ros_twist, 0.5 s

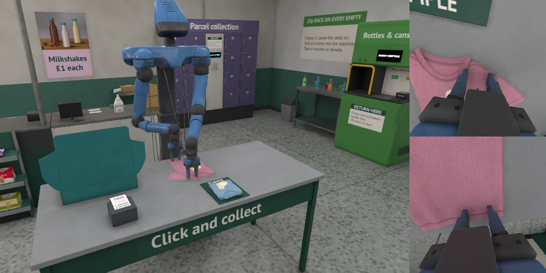R 258 -87 15, 0 0 -100, -1 -100 0, 43. L 549 -90 15, 0 0 -100, -1 -100 0, 44. Base. Camera 1941 -712 830, -84 43 -34, 46 89 -1

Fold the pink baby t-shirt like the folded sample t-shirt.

right_twist: {linear: {x: 0.000, y: 0.000, z: -0.001}, angular: {x: 0.00, y: 0.00, z: 0.00}}
right_gripper: {position: 0.037}
left_twist: {linear: {x: 0.000, y: 0.000, z: 0.000}, angular: {x: 0.00, y: 0.00, z: 0.00}}
left_gripper: {position: 0.037}
cmd_vel: {linear: {x: 0.000, y: 0.000}, angular: {z: 0.000}}
